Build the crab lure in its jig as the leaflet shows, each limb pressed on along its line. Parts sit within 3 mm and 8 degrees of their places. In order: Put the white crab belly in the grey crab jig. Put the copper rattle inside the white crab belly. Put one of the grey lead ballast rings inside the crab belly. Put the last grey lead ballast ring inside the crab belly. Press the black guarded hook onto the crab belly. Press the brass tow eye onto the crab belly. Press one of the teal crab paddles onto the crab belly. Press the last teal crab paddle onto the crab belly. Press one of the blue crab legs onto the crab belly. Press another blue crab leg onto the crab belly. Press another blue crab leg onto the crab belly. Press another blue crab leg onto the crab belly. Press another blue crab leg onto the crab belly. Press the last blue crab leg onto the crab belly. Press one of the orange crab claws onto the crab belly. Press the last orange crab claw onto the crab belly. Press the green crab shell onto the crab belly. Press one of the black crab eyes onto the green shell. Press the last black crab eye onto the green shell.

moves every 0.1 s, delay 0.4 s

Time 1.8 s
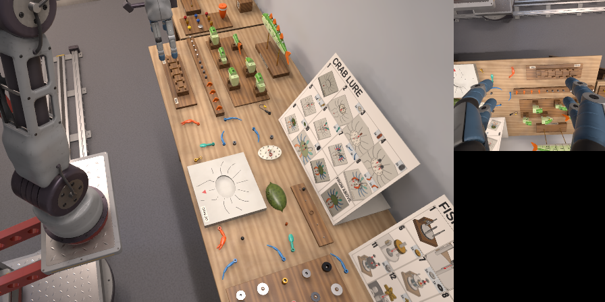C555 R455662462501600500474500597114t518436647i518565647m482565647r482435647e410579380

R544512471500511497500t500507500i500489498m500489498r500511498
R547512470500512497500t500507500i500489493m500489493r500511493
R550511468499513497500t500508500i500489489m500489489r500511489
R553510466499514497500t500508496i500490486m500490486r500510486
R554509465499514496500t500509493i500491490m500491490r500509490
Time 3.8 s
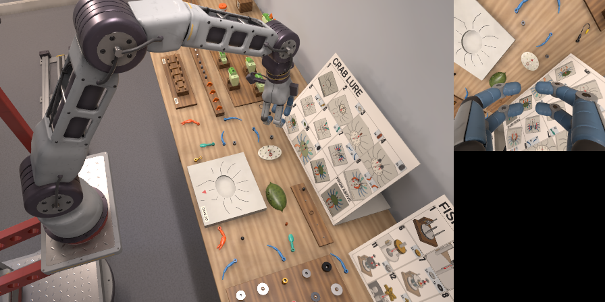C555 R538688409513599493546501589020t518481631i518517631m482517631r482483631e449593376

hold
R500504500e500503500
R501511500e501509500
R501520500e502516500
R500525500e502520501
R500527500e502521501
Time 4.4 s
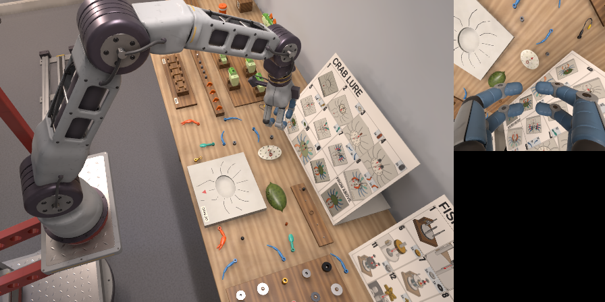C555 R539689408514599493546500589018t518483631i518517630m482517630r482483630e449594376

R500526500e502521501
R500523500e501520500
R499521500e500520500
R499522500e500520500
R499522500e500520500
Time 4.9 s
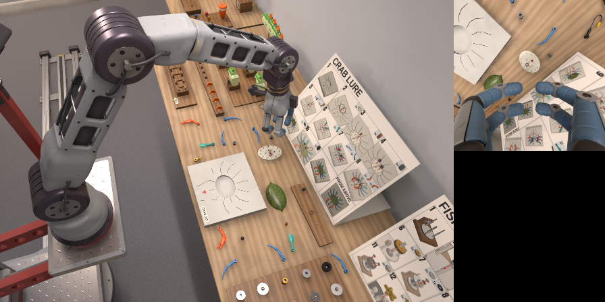C555 R539700408514599493546500589018t518483631i518517630m482517630r482483630e451603377

R500522500e500520500
R500519500e499520500
R500516500e498520499
R499508500e498513499
hold
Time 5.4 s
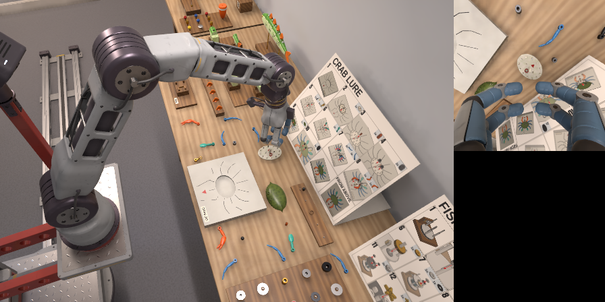C555 R539711408514599493546500589018t518483631i518517630m482517630r482483630e451613376

R500499500
hold
hold
hold
R501505500
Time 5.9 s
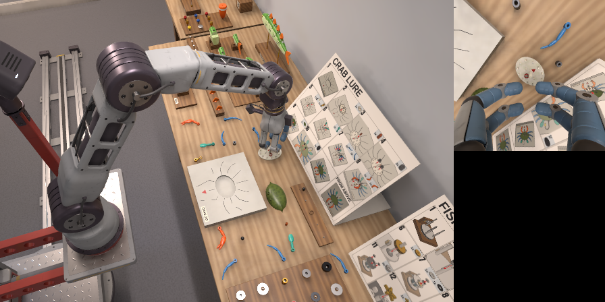C555 R539716408514599493546500589018t518483631i518517630m482517630r482483630e450618376

R502510500
R503518500
R504523500
R504524500
R503521500
R501515500
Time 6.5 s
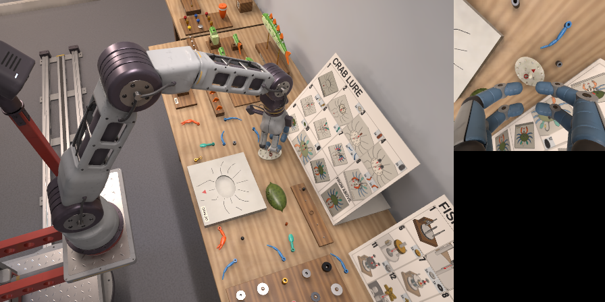C555 R539719408514599493546500589018t518483631i518517630m482517630r482483630e452619377

R500510500
R500504500
hold
hold
Rt500503500i500497500m500497500r500503500
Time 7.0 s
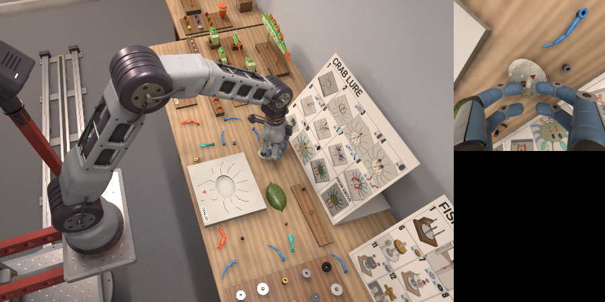C555 R541729408514599493546500589018t518483631i518517630m482517630r482483630e456622378

Rt500505500i500495500m500495500r500505500
Rr500505500
Rt500504500i500495500m500495500r500505500
Rt500503500i500495500m500495500r500505500
Rt500503500i500495500m500495500r500505500
Rt500498500i500500499m500495500r500505500
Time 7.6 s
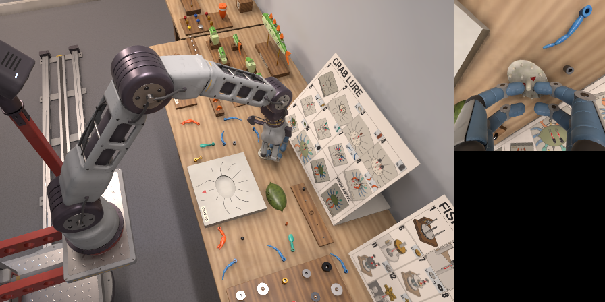C555 R541730408514599493546500589010t518487631i518513631m482513631r482487631e456622378

Rt500500499i500499499m500498500r500502500
Rt500502498i500496498m500498498r500502498
Rt500505497i500493496m500495496r500505496
Rt500506497i500491495m500493495r500507495
Ri500492496
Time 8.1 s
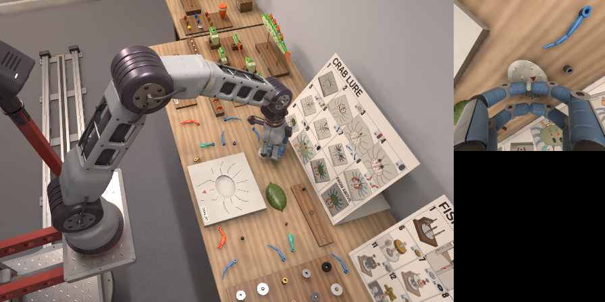C555 R541730408514599493546500589007t518488631i518511631m482507631r482493631e456622378

R500498500
R500493500
R500486500i500492496
R500481500
R500483500
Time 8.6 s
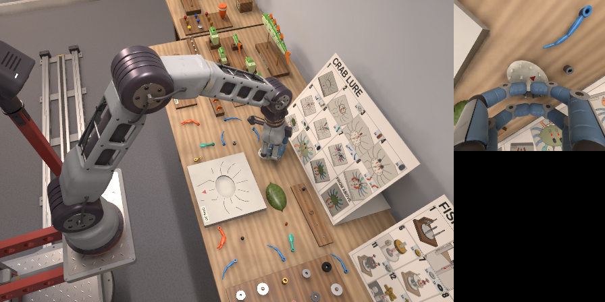C555 R541729408514599493546500589003t518490630i518509630m482506629r482494629e456622378

R500491500
hold
hold
R496499498500495500500
R491498494500490500500
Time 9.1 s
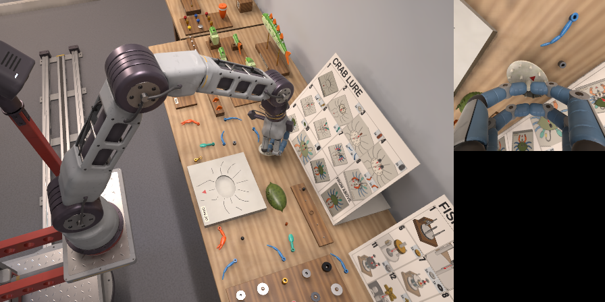C555 R541723408514599493546500589003t518490630i518509630m482506629r482494629e453620377

R484496488500480500500
R477496483500472500500
R468496477500461500500
R461497473500455500500
R457498471500451500500
R456500471500451500500
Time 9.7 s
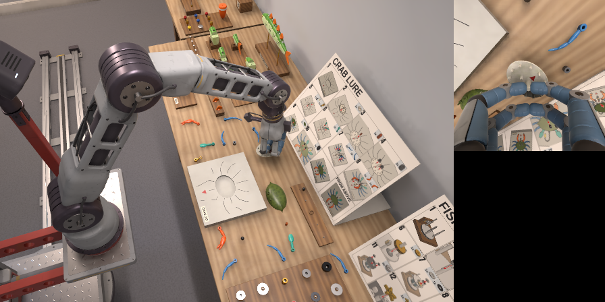C555 R536722405515599495528500596003t518490630i518509630m482506629r482494629e448616373

R457502471500452501500
R457503471500453501500
R462505475500459501500
R468506479500466500500
R478506485499476500500
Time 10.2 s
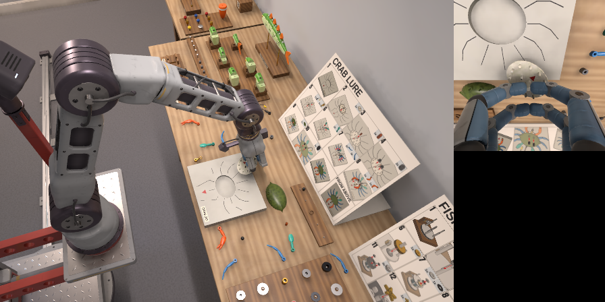C555 R517721392515599508452500588003t518490630i518509630m482506629r482494629e430607362

R486504490499485500500
R494503496500492501500
R498501499500497501500
hold
R500500500
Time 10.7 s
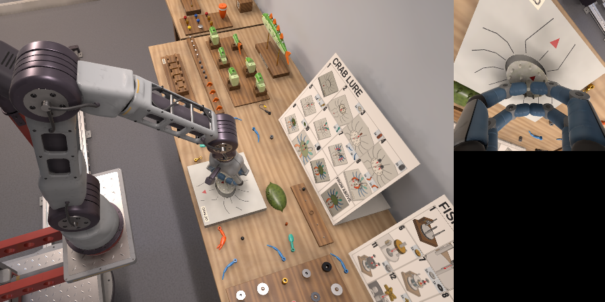C555 R501723381508599514412501547003t518490630i518509630m482506629r482494629e421604357

hold
hold
R503501500
R505501500
R505501500
R503502500
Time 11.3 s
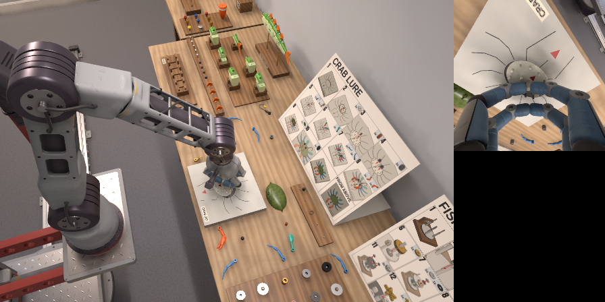C555 R500724381507599514410500543003t518490630i518509630m482506629r482494629e421604357

R501503500
R500503500
R500503500
R500504500
R500504500
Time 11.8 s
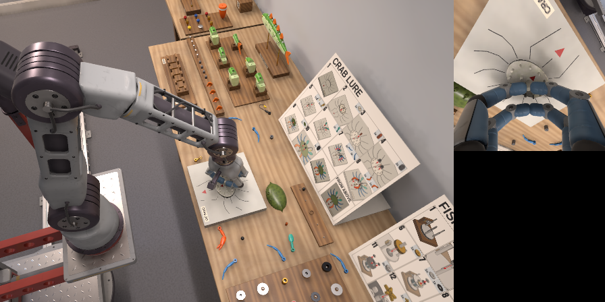C555 R501725381506599514410500543003t518490630i518509630m482506629r482494629e423605357

R500503499
R500504499
R500500500
hold
hold
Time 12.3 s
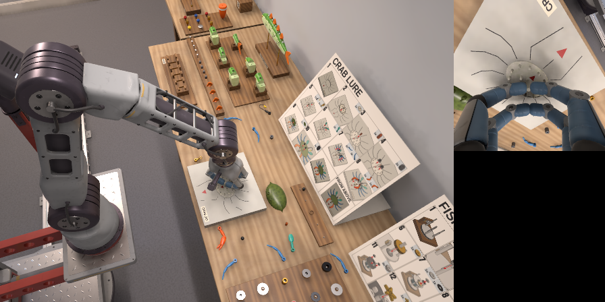C555 R501726381507599514410500543003t518490630i518509630m482506629r482494629e424605357

hold
hold
hold
R499500499i500493497m500495497r500505497
R499499499t500502499i500497499m500498499r500502499
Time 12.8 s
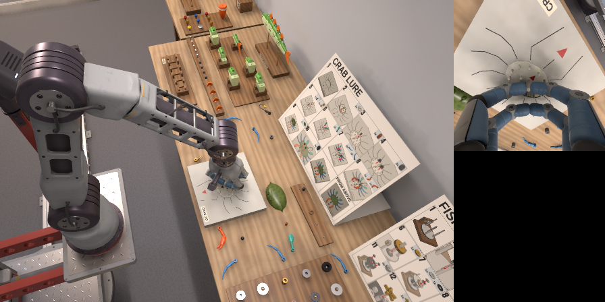C555 R501726381507599514410500543003t518490630i518509630m482506629r482494629e424605357

Rt500499500i500499500m500501500r500499500
R500498500i500501500
R500494500t500499500m500501500r500499500
R500490500i500501500m500501500r500499500
R500488500t500498500i500502500m500502500r500498500
R501489500t500494500i500506499m500507500r500493500
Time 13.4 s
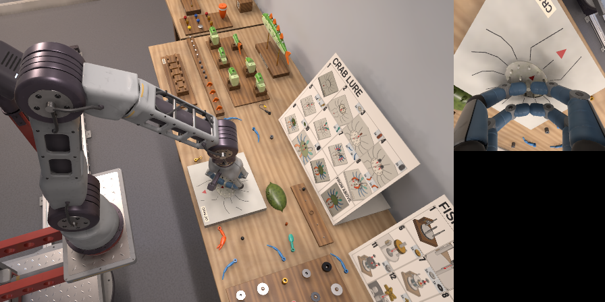C555 R501726381506599514410500543006t518488630i518510631m482507629r482493629e424605357

R504493497t500495500m500507501r500493501
R510497493t500498500i500504500m500506501r500494501
R519499487
R528500482
R538500475
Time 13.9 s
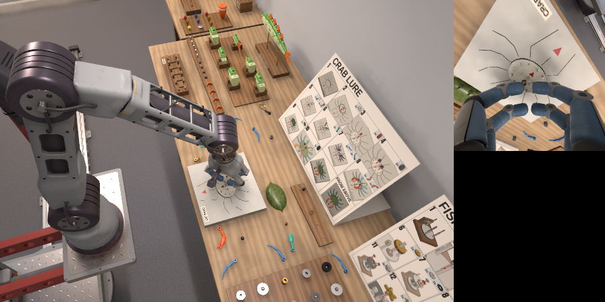C555 R502721380507599514410500543016t518483630i518515630m482513630r482487630e421604357

R545500470500501499500
R550500466
R552501466500501499500
R550503467500501500500
R545505470
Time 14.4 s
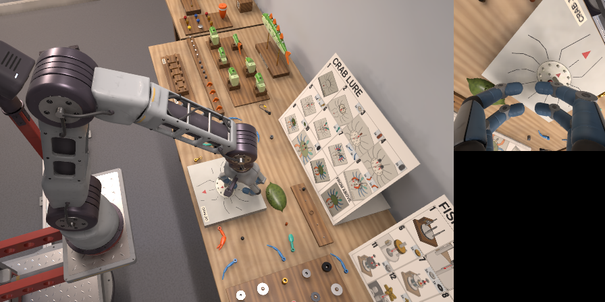C555 R517721370507599514410500544017t518484630i518516630m482516630r482484630e433607355

R537508475499501499500
R528510481499501499500
R518508488
R511506493
R505502497
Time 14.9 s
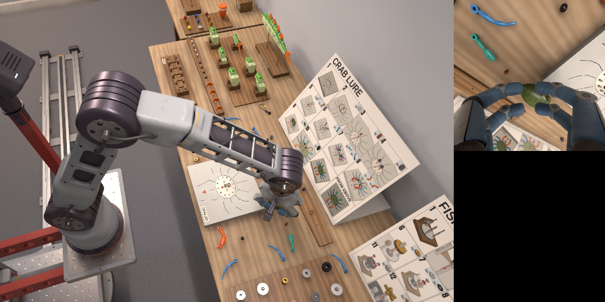C555 R540723355507599514411500545017t518484630i518516630m482516630r482484630e452616350

R502502499
hold
hold
hold
R500501500
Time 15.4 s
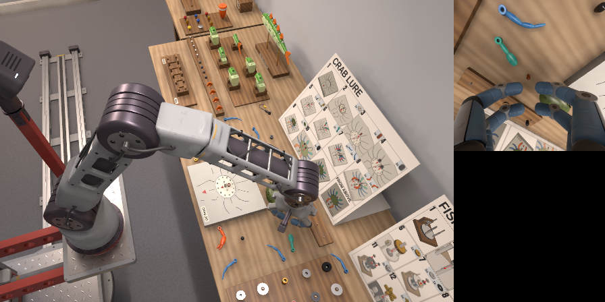C555 R546725351508599514411500545017t518484630i518516630m482516630r482484630e457619348

R500503500
R499505499
R499506499
R499506499
R500506499500501501500
R500506499
R500506499
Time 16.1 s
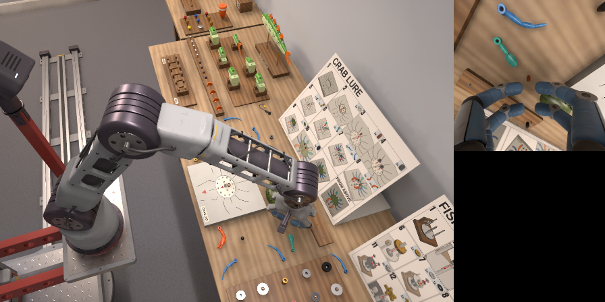C555 R545727351508599514411501545017t518484630i518516630m482516630r482484630e457619348

R499506500
R500507500
R500507500
R500506500
R500505500
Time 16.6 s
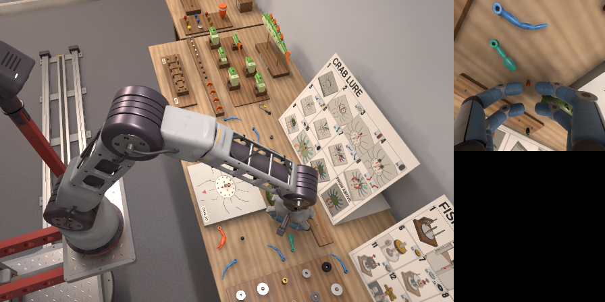C555 R545730350507599514411500546017t518484630i518516630m482516630r482484630e459620348

R500505500
R500505500
R500504500
R500504500
R500500500
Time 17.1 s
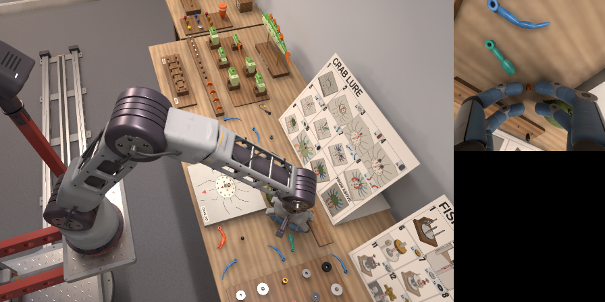C555 R545733350507599514411500546017t518484630i518516630m482516630r482484630e460621348

Rt500500501
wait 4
R500495501
R500491501501500499500
hold
R500497500
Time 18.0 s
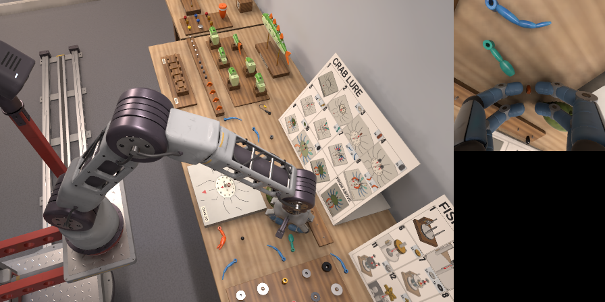C555 R545734350507599514411500546017t518484630i518516630m482516630r482484630e460622348

hold
Rt500504500i500497500m500497500r500503500
Rt500505500i500495500m500495500r500505500
Rt500505500i500495500
Rt500504500i500495500m500495500r500505500
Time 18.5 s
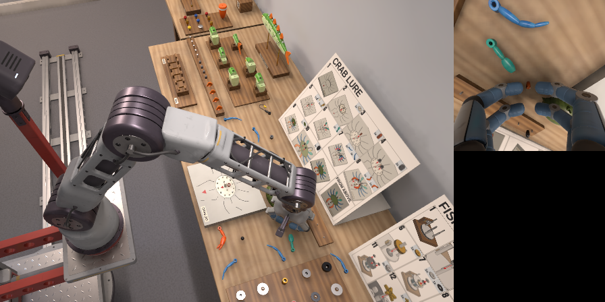C555 R545731351508599515411500546017t518484631i518516630m482516630r482484630e459621348

Rt500503500i500495500m500495500r500505500
Rt500503500i500495500m500495500r500505500
Rt500501500i500498500m500495500r500505500
Rt500501499i500498499m500499499r500501499
R500501500t500503497i500495496m500497497r500504497
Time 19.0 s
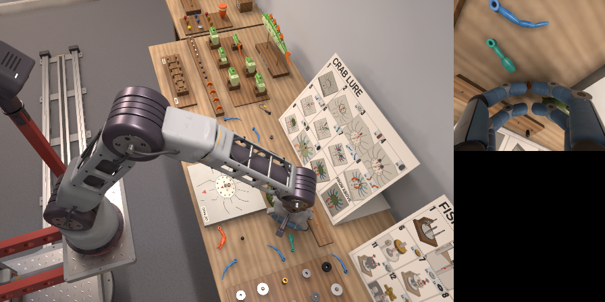C555 R545731351508599515411500546004t518490631i518510631m482509630r482491630e459621348

hold
R500498500t500504498i500494497m500495498r500505498
R500493500r500504498
R500487500
R500482500
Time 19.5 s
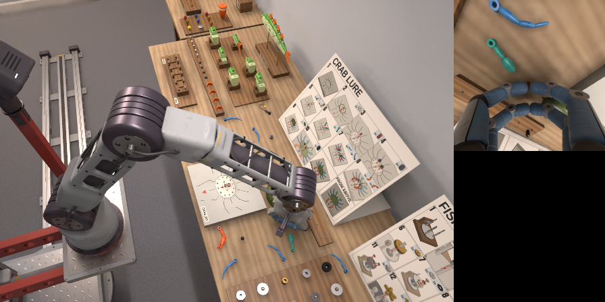C555 R545731351508599514411500546002t518491630i518509630m482506629r482494630e459621348

R501483500
R500490500
R500498500
hold
hold
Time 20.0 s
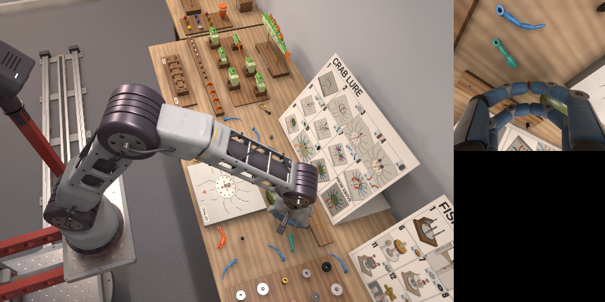C555 R545725351508599514411500546002t518491631i518509631m482506630r482494630e456619348

R497498502500502500500
R492497506500504500500
R484495512500509500500
R478494517500513501500
R468493523500518501500
R462495529499522501500
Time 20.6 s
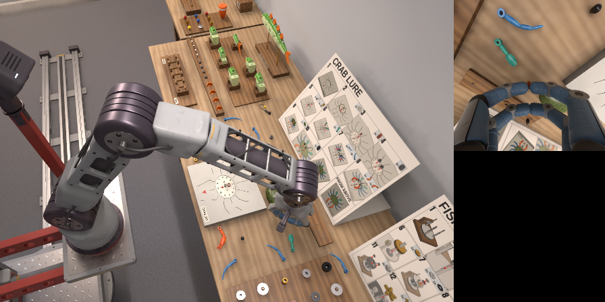C555 R544724352508599514413500548002t518491631i518509631m482506630r482494630e455618348

R456496532499525500500
R454499533500526500500
R455501531500526501500
R459504529500524501500
R466506523500520501500
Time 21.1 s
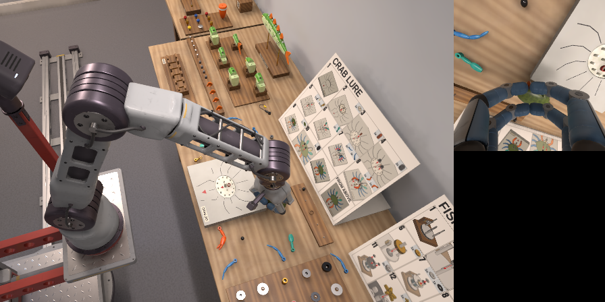C555 R528721364512599510432500574002t518491631i518509631m482506630r482494630e439610354

R473506518500515500500
R483505512500510501500
R489503507501506501500
R496502503
hold
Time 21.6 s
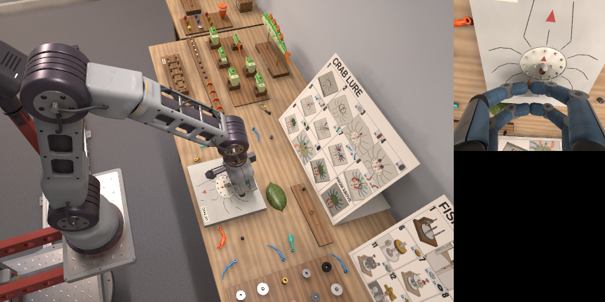C555 R509723376515599505464501593002t518491631i518509631m482506630r482494630e425605358

R500501500500500500500
R500500500
hold
hold
hold
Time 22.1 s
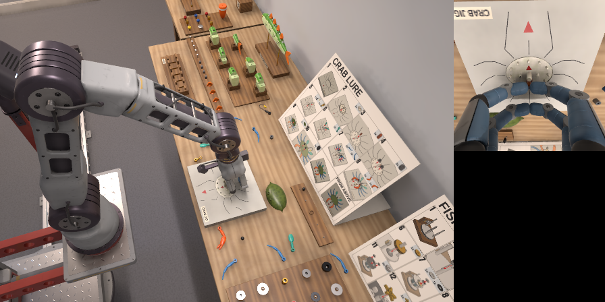C555 R506724378514599505469500595002t518491631i518509631m482506630r482494630e423605358

R500501500
R499502501
R499503501
R500503500
R500503500
R500503500
R500504500
R500504500
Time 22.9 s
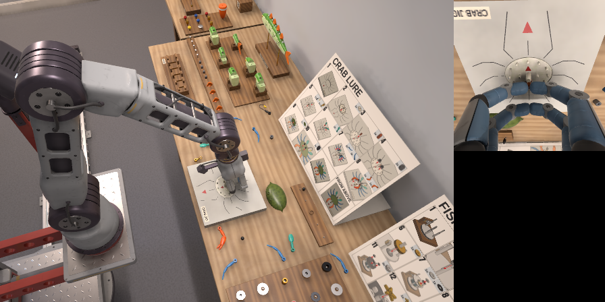C555 R506725379514599505469500595002t518491631i518509631m482506630r482494630e424605358

R500504500
R500503500
R500500500
hold
hold
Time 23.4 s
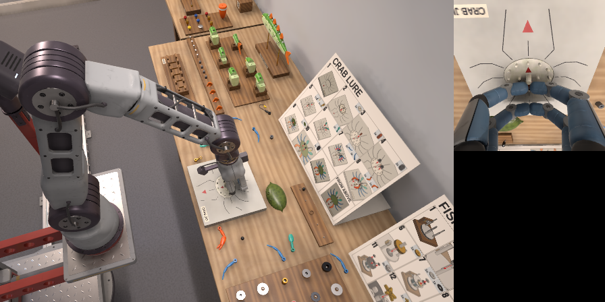C555 R506726379514599505469500595002t518491631i518509631m482506630r482494630e425605359

hold
hold
hold
Rt500503499m500496498
R500499500t500501499i500497498m500498499r500502499
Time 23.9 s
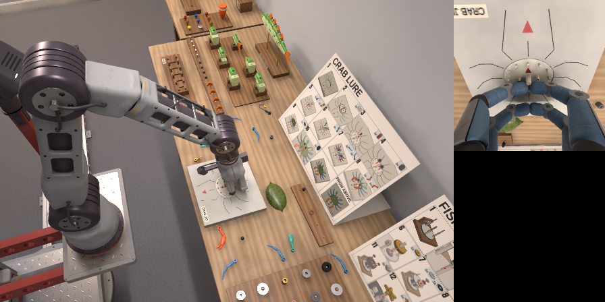C555 R506726379514599505469500595002t518491631i518509631m482506630r482494630e425605359

Rt500499500i500501500m500500501r500500501
R500498500m500501500r500499500
R500494500t500499500
R500490500t500497500i500504500m500505499r500495499
R500488500t500494500i500506500m500507500r500493500
R500489501t500499500i500501500m500503500r500498500
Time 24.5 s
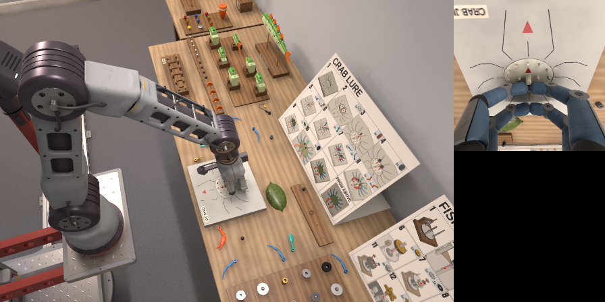C555 R506726379514599505469500595003t518491631i518509631m482507631r482493631e425605358

R501492505500501500500t500498500i500502500m500504501r500497501
R502497512500503500500t500496500i500505500m500506500r500494500
R504500524500505499500
R505500535500506499500r500496500
R506500547500508500500
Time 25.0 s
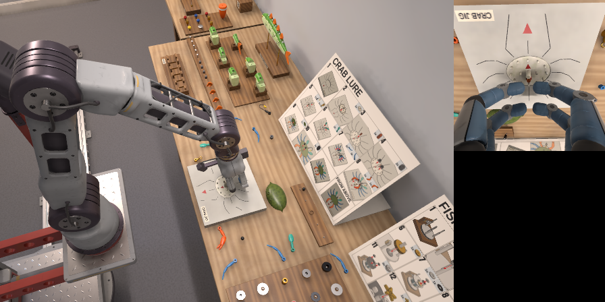C555 R506721379515599505470500595010t518487631i518513631m482512630r482488630e422604358

R508501555500510500500
R508504558500511500500
R507506554500510500500
R506508545500508500500
R505510535501506500500
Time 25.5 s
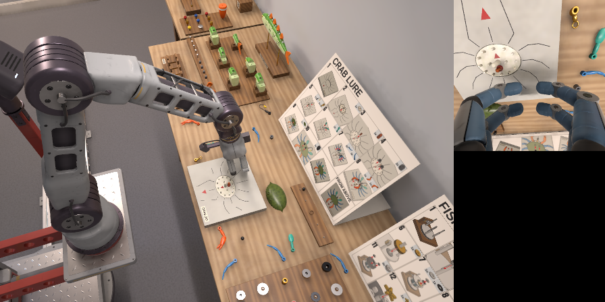C555 R509721398516599503482500598020t518482631i518518631m482518630r482483630e427606365

R503509523501504499500
R502507514501503499500
R501503506
hold
hold
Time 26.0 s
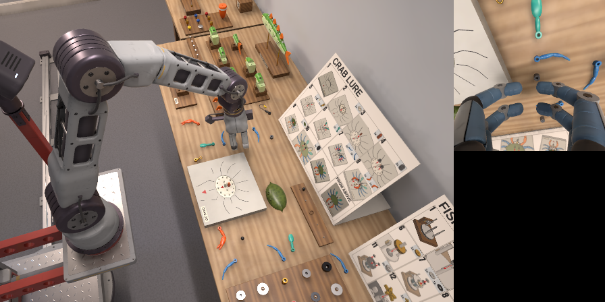C555 R512725419516599500495501600020t518482631i518518631m482518630r482482630e435611376

hold
R499502500
R499505500500499501500
R499506500
R500506500
R500506500
R500507500
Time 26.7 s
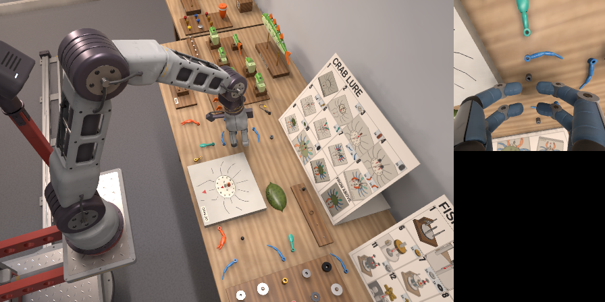C555 R512726420516599501496500600020t518482631i518518631m482518630r482482630e436611377

R499506500
R499506500
R500506500
R500507500
R500506500
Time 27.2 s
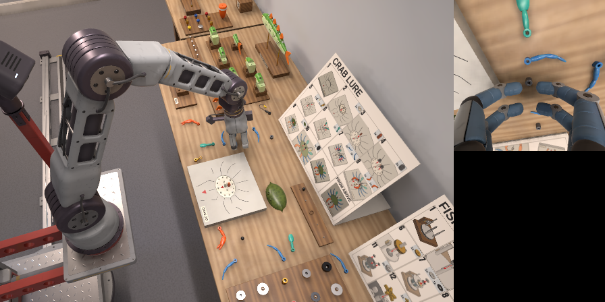C555 R512729420516599501495500600020t518482631i518518631m482518630r482482630e437612378

R500505500
R500504500
R500504500
R500504500
R500505500
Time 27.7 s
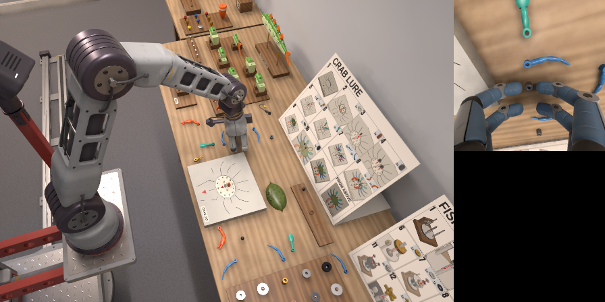C555 R511732420516599501495500600020t518482631i518518631m482518630r482482630e438613379

R500500500
hold
Rt500499501i500500501
hold
hold
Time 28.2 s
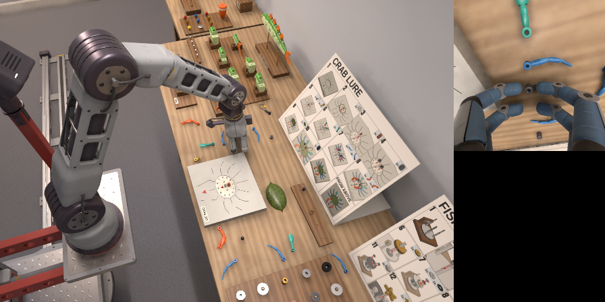C555 R511734420516599501495500600020t518483630i518518630m482518630r482482630e439613379

hold
R500497500
R501495500
R501495500
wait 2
Rt500502500i500498500m500499500r500502500
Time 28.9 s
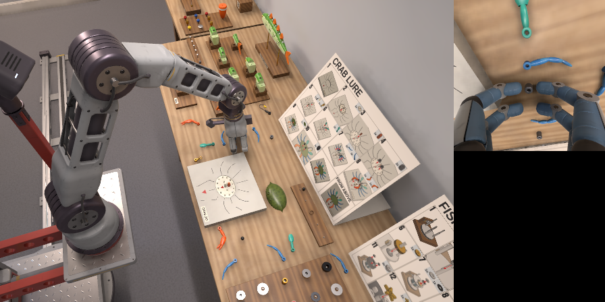C555 R511733420516599501495500600020t518482631i518518631m482518630r482482630e438613379

Rt500505500i500495500m500495500r500505500
Rt500505500i500495500
Rt500504500i500495500m500495500r500505500
Rt500503500i500495500m500495500r500505500
Rt500503500i500495500m500495500r500505500
Rt500498500i500500499m500495500r500505500
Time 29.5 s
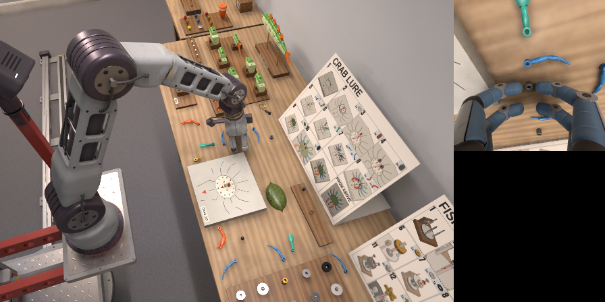C555 R512732420516599501495500600014t518485631i518515631m482516630r482485631e438613378

Ri500500499m500495500r500505500
Rm500495500r500504500
Rt500503499i500497499m500499499r500502499
Rt500506497i500493497m500496496r500504496
Rr500505496
